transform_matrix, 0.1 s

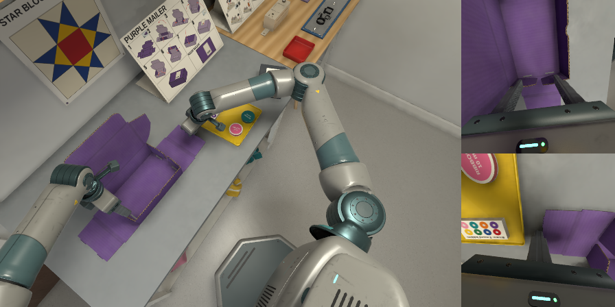R 667 -269 15, 30 0 -95, 0 100 0, 0. L 648 120 84, 0 0 -100, -100 -5 0, 84. Base. Camera 249 42 911, 24 -33 -91, -79 -62 1
right matrix: -0.955 0.004 0.298 0.667 0.004 1.000 0.000 -0.269 -0.298 0.001 -0.955 0.015; gripper: 0.000
left matrix: 0.048 -0.999 0.002 0.648 -0.999 -0.048 0.003 0.120 -0.003 -0.002 -1.000 0.084; gripper: 0.084
base: 0.000 0.000 0.000

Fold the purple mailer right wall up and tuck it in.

right matrix: -0.962 -0.032 0.272 0.667 0.006 0.991 0.137 -0.265 -0.274 0.133 -0.953 0.019
left matrix: 0.050 -0.999 0.002 0.647 -0.999 -0.050 -0.002 0.122 0.002 -0.002 -1.000 0.076
